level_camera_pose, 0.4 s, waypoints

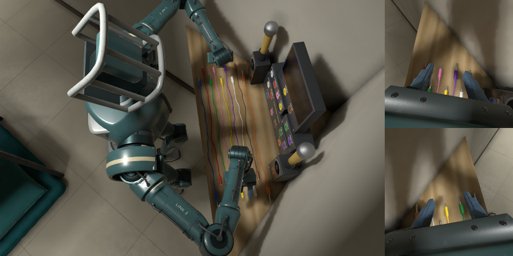R 126 1047 106, 7 81 -59, -99 -1 -13, 63. L 65 1054 751, -3 81 59, 100 0 4, 64. Base. Camera 1981, -5 94 35, 100 5 0
R532762276507581441401499487063 L516763438497581559600500504064 B500500500

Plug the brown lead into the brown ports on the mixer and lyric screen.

R549779307510578439401499483024 L534780425502579561600500496024
